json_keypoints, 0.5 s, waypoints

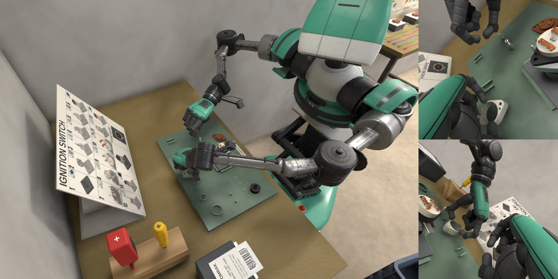R 598 -120 90, 59 14 -79, 64 51 57, 3, tips 18 34 107, 18 60 108, 7 44 74, -10 40 66, -21 39 59. L 661 -21 32, 7 0 -100, -4 100 0, 21, tips 17 -21 107, 17 -70 108, 7 -44 63, -10 -41 57, -22 -41 51. Base. Camera 851 440 745, -34 -58 -74, -87 50 0
{"right": {"points": [526.9, -137.0, 185.5, 590.8, -126.0, 83.8, 605.4, -114.4, 96.9], "thumb": [17.7, 34.1, 106.6], "index": [18.4, 59.8, 107.9], "middle": [6.6, 43.9, 74.1], "ring": [-10.1, 40.2, 66.0], "little": [-21.1, 39.4, 59.1]}, "left": {"points": [651.9, -22.1, 152.1, 659.9, -1.1, 32.4, 661.3, -41.8, 32.4], "thumb": [17.1, -21.3, 106.9], "index": [16.7, -70.5, 108.1], "middle": [6.6, -43.5, 63.4], "ring": [-9.7, -41.2, 56.8], "little": [-21.7, -41.0, 51.4]}, "base": [0.0, 0.0, 0.000]}

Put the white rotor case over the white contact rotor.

{"right": {"points": [526.9, -137.0, 185.5, 590.9, -125.9, 84.0, 605.2, -114.6, 96.7], "thumb": [17.7, 34.2, 106.5], "middle": [6.5, 43.1, 73.7], "ring": [-10.1, 40.2, 66.2], "little": [-21.5, 39.4, 59.3]}, "left": {"points": [595.4, -23.4, 214.4, 602.7, -10.3, 94.6, 603.1, -36.2, 94.6], "thumb": [17.0, -27.6, 104.5], "index": [17.9, -63.0, 105.3], "middle": [6.6, -44.5, 62.8], "ring": [-9.7, -42.2, 56.0], "little": [-21.5, -41.4, 50.9]}}
